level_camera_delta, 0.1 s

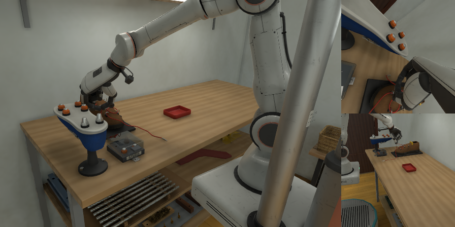R -260 340 858, -1 91 41, -97 8 -21, 0, tips 25 56 155, 27 74 157, 9 63 92, -14 60 82, -31 58 74. Base. Camera 445, 2 37 93, 100 -4 0

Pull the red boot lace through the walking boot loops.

R496489499494507500500t501504498i501495497m500500500r499499500l501500501 B500500500
